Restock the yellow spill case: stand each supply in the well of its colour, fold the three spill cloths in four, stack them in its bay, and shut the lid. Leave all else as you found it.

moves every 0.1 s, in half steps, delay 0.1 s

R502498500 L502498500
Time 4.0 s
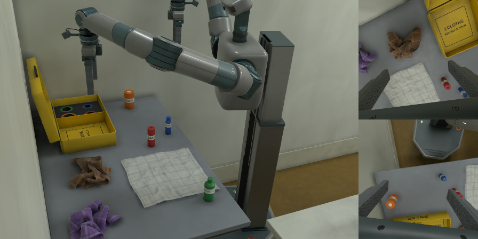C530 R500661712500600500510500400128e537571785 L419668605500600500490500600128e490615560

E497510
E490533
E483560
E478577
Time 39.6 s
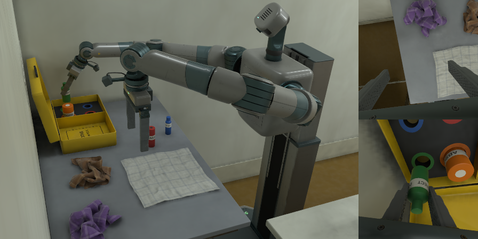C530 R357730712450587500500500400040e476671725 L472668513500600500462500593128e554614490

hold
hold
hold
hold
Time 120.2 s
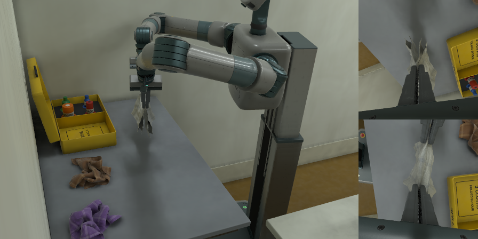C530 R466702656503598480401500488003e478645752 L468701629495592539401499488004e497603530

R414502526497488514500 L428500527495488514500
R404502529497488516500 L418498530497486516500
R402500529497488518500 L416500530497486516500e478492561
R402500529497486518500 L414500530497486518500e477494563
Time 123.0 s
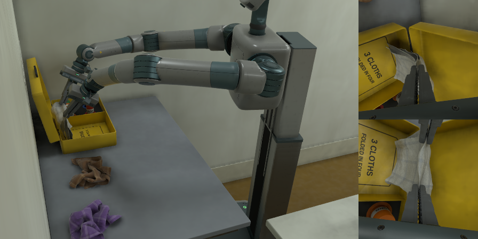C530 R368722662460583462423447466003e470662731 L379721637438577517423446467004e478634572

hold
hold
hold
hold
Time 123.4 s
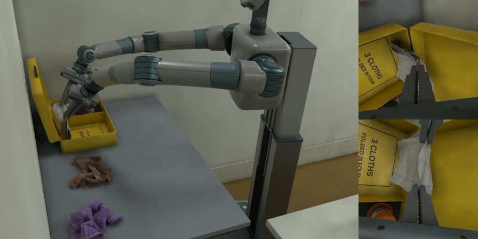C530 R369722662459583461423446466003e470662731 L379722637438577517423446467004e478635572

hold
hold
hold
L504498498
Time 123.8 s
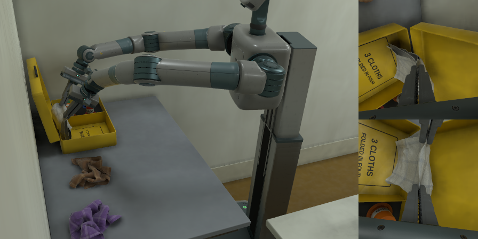C530 R369722662459583461423446466003e470662731 L379722637438577517423446467004e478635572

hold
hold
hold
R502498498 L504500496
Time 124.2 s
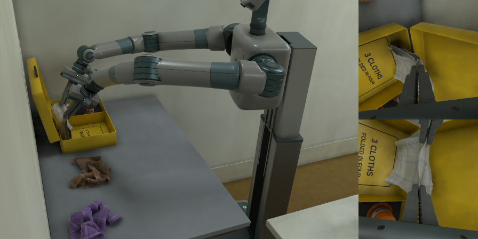C530 R369722662459583461423446466003e470662731 L379722637438577517423446467004e478635572

R504510500502500498500 L506510498500498498500
R508524501502500496500 L510524499502498496500
R518538505505500492500 L518536503503500492500
R527542510505500488500 L528542506505500488500
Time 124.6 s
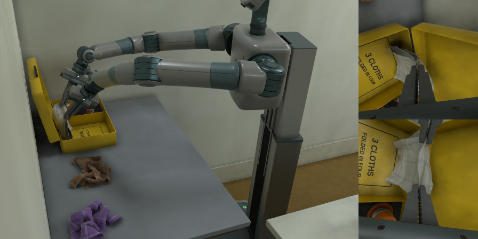C530 R369724662460583462423447465003e470663730 L379723638439577517422447466004e478636572

R539538515507500484500 L539538511507500484500
R549532518507500480500 L549530516507500480500
R557526520510500479500 L557528518507500480500
R559526522510500479500 L559526520508500478500
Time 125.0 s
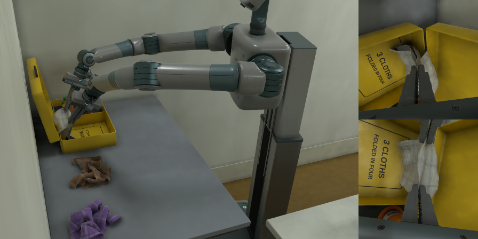C530 R374731664467587464419454464003e471665731 L384730639445581520418454465004e478640572

R557528520510500479500 L557530520510500479500
R553534520510500479500 L553532518510500479500
R549540518510500479500 L549538516508500478500
R547542515509500481500 L547542513507500480500
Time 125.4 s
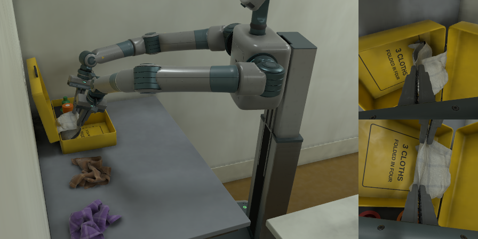C530 R383736668478592469414466462003e471665732 L393735643456586524414466463004e478643570

R545544515509500481500 L545544513507500480500
R543544515509500481500 L545546513507500480500
R543544515509500481500 L545546513507500480500
R543546515509500481500 L543546513509500481500
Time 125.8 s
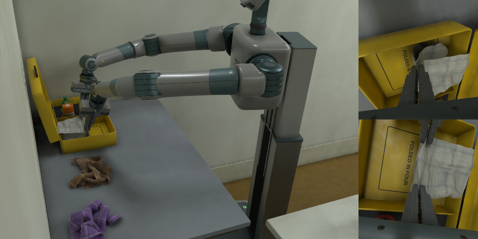C530 R390744671488596473411478461003e471667731 L400743646466590528410478462004e478648570

R543546517510500479500 L543546513510500479500
R543546517510500479500 L543546513510500479500
R543544515510500479500 L543544513508500478500
R541544515509500481500 L541544513507500480500
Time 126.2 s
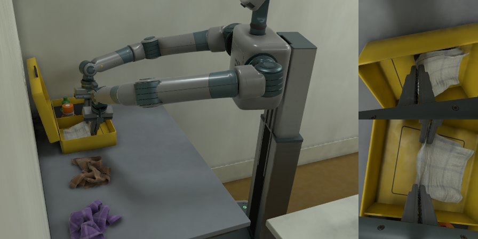C530 R396752673500598478409491460003e471670728 L406751648476591533408490461004e479656570

R535536513 L537536513
R529528510 L529526508
R520514507 L520514503
L514510501
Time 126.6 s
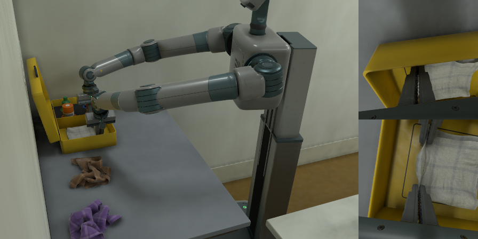C530 R402758676508598482408500460003e471672726 L412757651484592536408499461004e479662571

hold
hold
hold
hold
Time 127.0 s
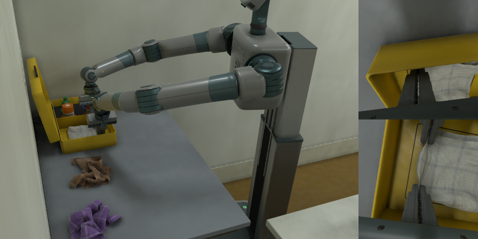C530 R403759676509598482408500460004e472673727 L413758651483592536408499461004e480662571

R508500503 L512504501
R514500505 L518504503
R520500507 L524504506
R522498508 L526504506
L522504506
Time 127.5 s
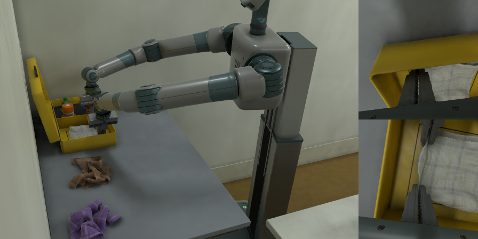C530 R404759676508598482408500460003e472673729 L414758652483592536408499461004e479662570

L516504503
hold
R504498500
hold
hold
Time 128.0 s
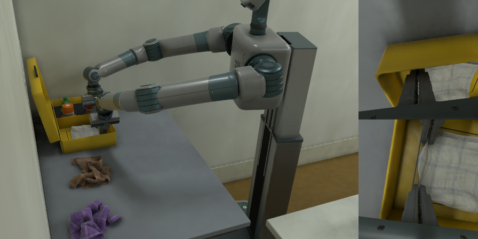C530 R406759677508598482408500460003e473673731 L416758652483592536408499461004e479661570

hold
R502500500 L510508501
R502502500 L508510501
R502504500 L508512501
R502506500 L510514499
hold
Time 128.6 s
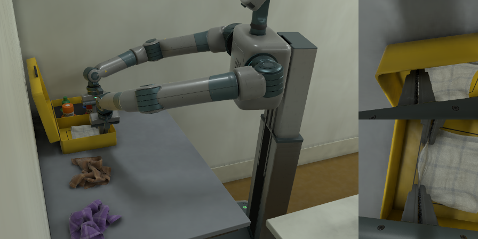C530 R406759677508598481408500460003e473673731 L416758652483592536408498461004e479661570

hold
R502504500500500498533 L508514501500500496532
hold
hold
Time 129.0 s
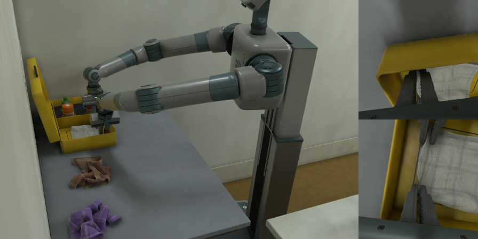C530 R406760678509598481408500460021e473673731 L416758653484592536408499461024e479662570

hold
L500514494
hold
hold
hold
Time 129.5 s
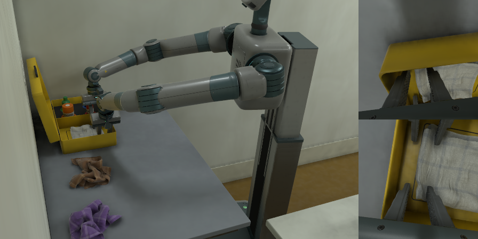C530 R407760678509598481408501460036e473674730 L417758653484592536408499461035e480662571

R500478498 L500502494
R500450498 L501490492
R498416498 L499472492e498476496
R500392496 L501454492
R509378493 L504438496
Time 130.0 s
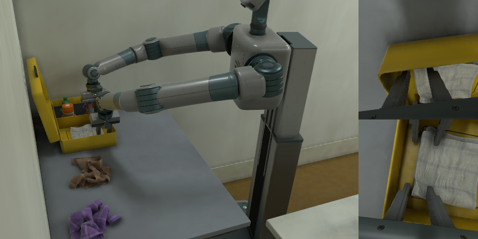C530 R406754678509598482408501460036e473671732 L416758652485592536408500461036e479661570

R515380489500498502500 L506436496
R521406488502488504500 L506438496
R521436484506474506500 L502440496
R523462484508464507500 L500440494
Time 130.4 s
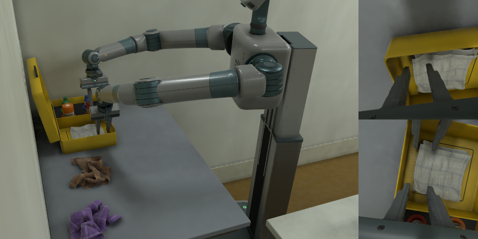C530 R407735676508598482409499458036e472661737 L417748652484592536408500461036e478653567

R523474482507460509500 L501440492
R528478480507458509500 L503442486
R530482478507456511500 L503444480
R532484478507456511500 L506454470498504500500
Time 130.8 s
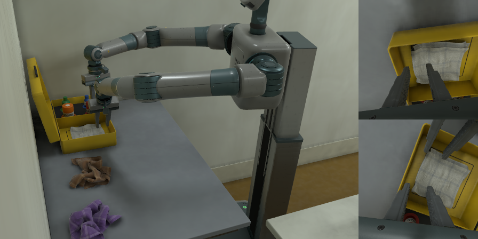C530 R410730674506599487420498440036e472658737 L416738651484592536408500460036e478647565

R532486476507456511500 L505460462494506500500
R532486474507458511500 L505470454490510497500
R532486474509458511500 L506476448488510497500
R532486474509458511500 L504482442486512497500
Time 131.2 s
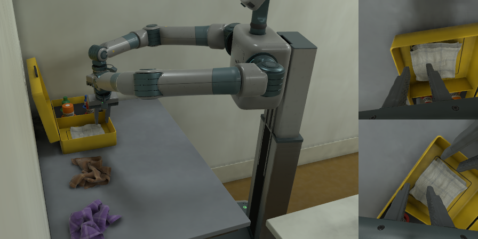C530 R415728670503600493438496422036e472656738 L417732645486593534407499463036e479642560

R532488474509456511500 L505486438486512497500
R530488474507456509500 L507488438486512497500
R528488474507456509500 L507488438488510497500
R524488476507458509500 L507488438488510497500
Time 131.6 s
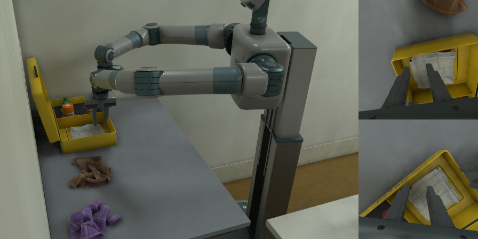C530 R420726666498600498459497409036e471654737 L417729636489596527405498470036e479639557

R522490476507458511500 L505490438488510497500
R518492473505458510500e495490490 L504490440488512497500
R516492469503456510500e495490490 L504490440488512497500
R514492467501456510500 L505488438488510497500
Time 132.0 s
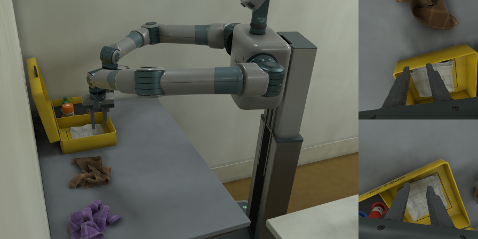C530 R423725662492600500483499402036e471653736 L418728626492597522403498476036e480637553

R513492465499456510500 L505488438488510497500
R509494465497456510500 L507488438486510497500e503486492
R506496466497456510500 L507488438486512497500e502484494
R504498466497456510500 L504488440488512497500
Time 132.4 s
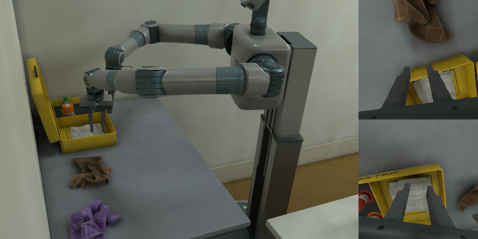C530 R425724657487599498508499400036e470651735 L418726616495599516402498482036e481635550

R504498466497456510500 L504488440488510497500
R505498464497456510500 L505488438488510497500
R503498464497456510500 L505488438488510497500
R505498464497456510500 L507488438488512497500
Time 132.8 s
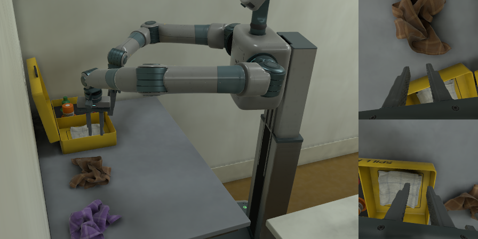C530 R425724651482598492533499406036e470652735 L418725606497600509401499488036e482632547

R504496466497458510500 L504488442488510497500
R504496472497464508500 L506490450490510497500
R502496478498474506500 L503492462492506499500
R501498488498484504500 L504494476494504500500
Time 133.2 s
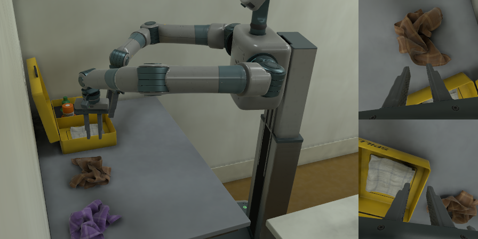C530 R426723646480597486555500416036e470652734 L419723597499600503400500494036e483630544

hold
hold
hold
hold
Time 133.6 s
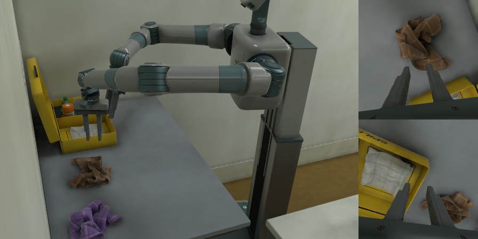C530 R425723644479597484561500420036e470652735 L419722594500600500400500496036e484630543

hold
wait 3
R502498500500500500520 L521494484508498501514
L543488465516496501500
R504498498 L567482439526492504500
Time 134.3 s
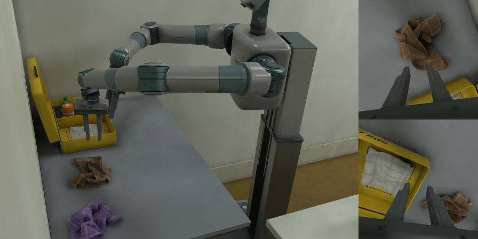C530 R425723644479597484560500420042e470652735 L419722594500600501400500496048e484630542

L584478426532490504500
L592476417536488503500
R500498496 L596474417536488503500e608514345
R495502488500506502500 L598474419536488503500e619516354
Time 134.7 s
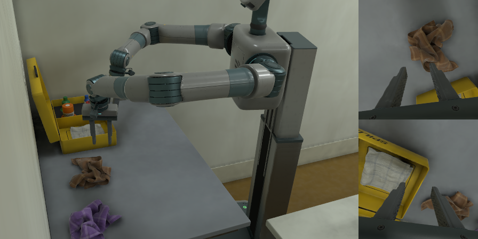C530 R426723644479597484561500420056e470652735 L431720583497599516400498491050e496629519

R486508475500512504500 L600474423536490503500e628520365
R479516460498518506500 L602476427538490503500
R474518450497522508500 L603476431538490505500
R470520442497524510500 L605478437540490505500
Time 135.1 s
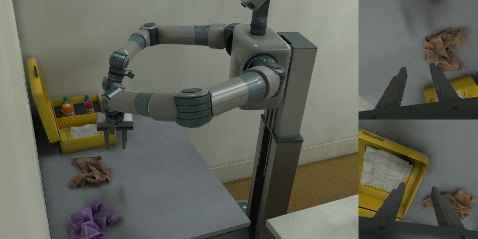C530 R424725641477596485556500417056e469653731 L447716570493593536401499484050e517631495

R470520440497526510500 L607476442542492507500
R468520442495526512500 L608478446543492509500
R468520442495528512500 L610476448543492509500
R468520444495526512500 L612476450543492509500
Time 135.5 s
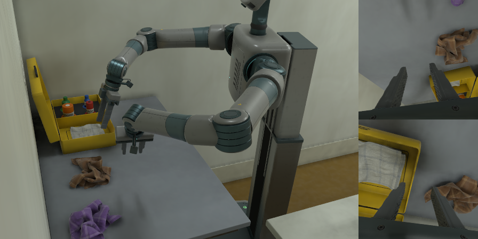C530 R418728631470595487544501410056e466656720 L464712559487582556402499479050e544639478

R468520442497526510500 L616476452541492509500
R468522444497526510500 L616476452541492511500
R468520442495526510500 L612476454541492511500
R468520444495526512500 L595478459535494509500
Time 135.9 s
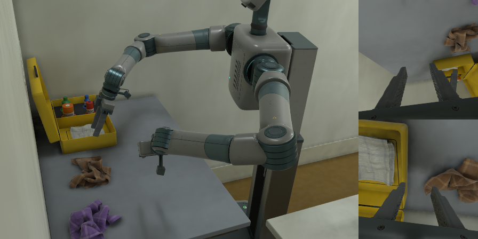C530 R413732621464593490529502404056e465660708 L483709551479565573404499474050e574644471

R468520444495526512500 L572482469528496506500
R468522446495530512500 L543488483516498503500
R466526449495530512500
R465530455497524510500
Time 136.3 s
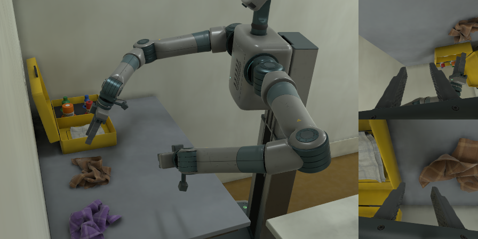C530 R407736611457590495514501401056e465663695 L496706544474551582405500470050e592644471

R463538463
R462544473
R463548483
R469542492
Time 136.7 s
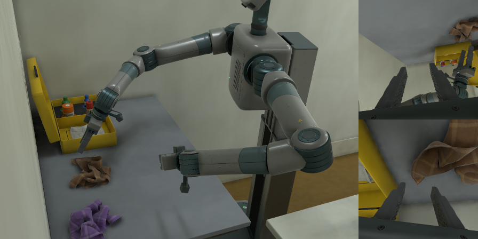C530 R401742604454589499504500400056e467667682 L496706544474550583405500470050e593644471

R476534496
R486520499
hold
hold
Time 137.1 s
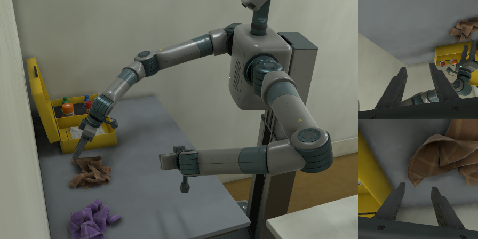C530 R396749603453588498504500400056e468670677 L496706544474550583405500470050e593644471

hold
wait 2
R502496504 L502498504
R502496506
hold
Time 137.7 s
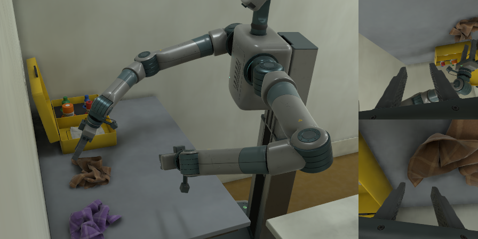C530 R396749603453588498504500400056e468671677 L496706544474550583405500470050e593644471

L502498504
hold
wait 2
R498506504
R494516504
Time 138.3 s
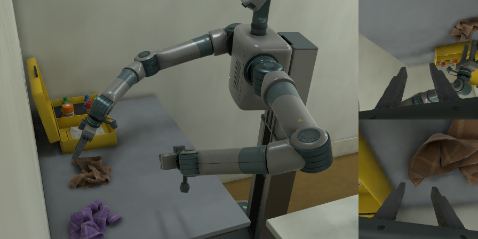C530 R396749603453588498504500400056e468671677 L496706544474550583405500470050e593644471

R490526505
R488532505
R488538505
R490538503
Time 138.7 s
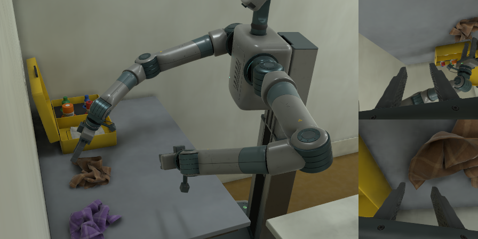C530 R394754604453588498504500400056e469672676 L496706544474550583405500470050e593644471

R492532501
R494524504
hold
hold
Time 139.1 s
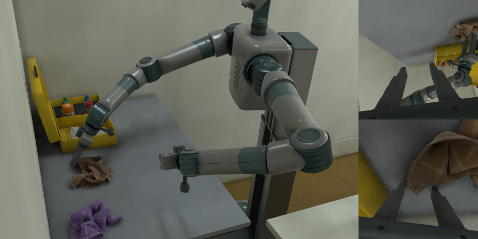C530 R392759604453588498504500400056e471675673 L496706544474550583405500470050e593644471

hold
hold
R502498500500500500493
hold
R504498500500500500493
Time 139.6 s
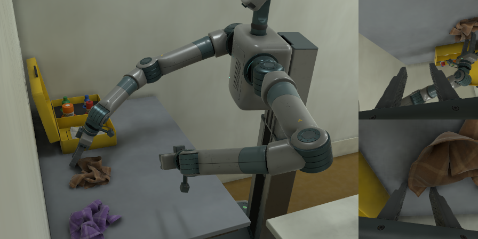C530 R392760604453588498504500400049e471676672 L496706544474550583405500470050e593644471

hold
R502496504500500500493
R502496504
R502496502498500500493
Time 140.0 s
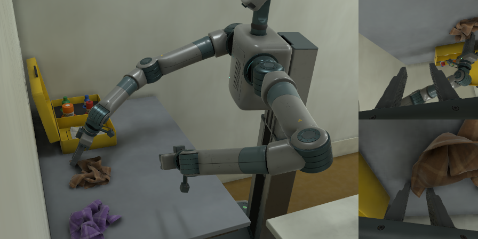C530 R392760604453588499504500400036e471676672 L496706544474550583405500470050e593644471

hold
R502498502500500502493
hold
R502498502500500500493
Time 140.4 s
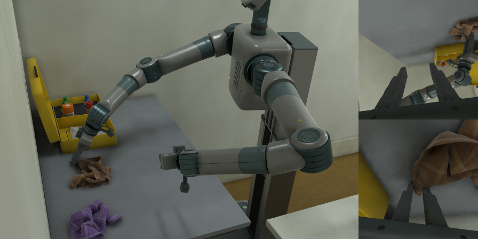C530 R392760604453588498504500400022e471676672 L496706544474550583405500470050e593644471

hold
R502496502500500500495
hold
R504498502500500500497
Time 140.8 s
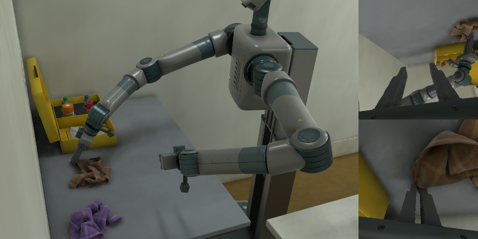C530 R392760604453588498504500400009e471676672 L496706544474550583405500470050e593644471

hold
R502498502500500500497
R502498502
hold
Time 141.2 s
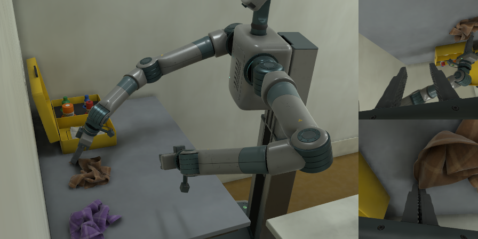C530 R392760604453588498504500400003e471676672 L496706544474550583405500470050e593644471

R502498504500500500504
hold
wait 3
R512476499500496502500
R524452496500494504500
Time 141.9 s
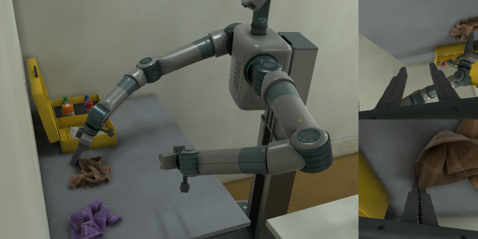C530 R392760604453588498504500400003e471676672 L496706544474550583405500470050e593644471

R537422491497490508500
R545406489497488508500
R549394488497486508500
R549392488499486508500e483454541
